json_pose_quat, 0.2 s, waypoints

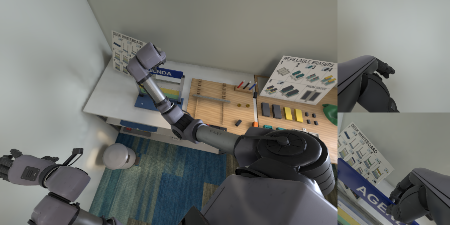R 604 -338 346, 4 -6 -100, 62 -78 7, 0, tips 15 40 124, 21 54 125, 5 53 125, -12 43 56, -28 40 51. L 560 273 397, 65 28 -71, -56 -45 -69, 96, tips 15 12 123, 26 -105 124, 5 -106 125, -16 -106 122, -40 -102 103. Base. Camera 202 -42 869, 29 -28 -91, -70 -71 0
{"right": {"position": [0.604, -0.338, 0.346], "rotation": [0.034, 0.943, 0.330, 0.011], "gripper": 0.000, "thumb": [0.015, 0.040, 0.124], "index": [0.021, 0.054, 0.125], "middle": [0.005, 0.053, 0.125], "ring": [-0.012, 0.043, 0.056], "little": [-0.028, 0.040, 0.051]}, "left": {"position": [0.560, 0.273, 0.397], "rotation": [0.299, -0.817, 0.432, -0.237], "gripper": 0.096, "thumb": [0.015, 0.012, 0.123], "index": [0.026, -0.105, 0.124], "middle": [0.005, -0.106, 0.125], "ring": [-0.016, -0.106, 0.122], "little": [-0.040, -0.102, 0.103]}, "base": [0.000, 0.000, 0.000]}

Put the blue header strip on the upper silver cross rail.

{"right": {"position": [0.604, -0.339, 0.302], "rotation": [0.036, 0.943, 0.330, 0.006], "thumb": [0.021, 0.075, 0.105], "index": [0.019, 0.035, 0.115], "middle": [0.005, 0.033, 0.112]}}
